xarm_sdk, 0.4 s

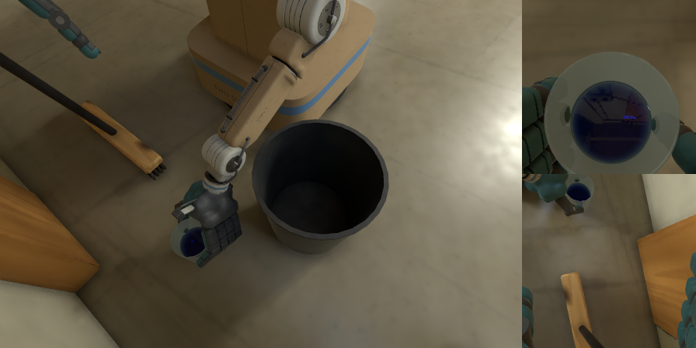R 651 -57 496, 26 31 -91, 96 -22 20, 156, tips 0 -96 181, 43 93 184, 14 93 184, -14 93 184, -43 93 184. L 676 249 87, 58 1 -81, 2 -100 0, 85, tips 0 59 180, 43 -52 184, 14 -52 184, -14 -51 184, -43 -51 184. Camera 706 548 833, -33 -34 -88, -63 77 -7
right.set_servo_cartesian([650.5, -56.6, 495.7, 167.5, -20.7, 81.7])
right.set_gripper_position(850)
right.move_thumb(0.0, -95.8, 180.6)
right.move_index(42.7, 92.9, 183.7)
right.move_middle(14.2, 92.9, 183.7)
right.move_ring(-14.2, 92.9, 183.7)
right.move_little(-42.7, 92.9, 183.7)
left.set_servo_cartesian([676.3, 249.5, 87.1, 179.7, -35.5, 1.2])
left.set_gripper_position(459)
left.move_thumb(0.0, 58.8, 180.1)
left.move_index(42.7, -51.5, 183.5)
left.move_middle(14.2, -51.6, 183.5)
left.move_ring(-14.2, -51.5, 183.5)
left.move_little(-42.7, -51.5, 183.5)

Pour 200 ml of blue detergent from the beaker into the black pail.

right.set_servo_cartesian([650.4, -56.6, 496.1, 167.5, -20.8, 81.7])
right.move_index(42.7, 92.8, 183.7)
right.move_middle(14.2, 92.8, 183.7)
right.move_ring(-14.2, 92.8, 183.7)
right.move_little(-42.7, 92.8, 183.7)
left.set_servo_cartesian([677.6, 250.3, 137.3, 179.8, -35.8, 1.1])
left.set_gripper_position(378)
left.move_thumb(0.0, 37.5, 178.3)
left.move_index(42.7, -41.8, 182.6)
left.move_middle(14.2, -40.7, 182.6)
left.move_ring(-14.2, -41.7, 182.6)
left.move_little(-42.7, -41.7, 182.6)
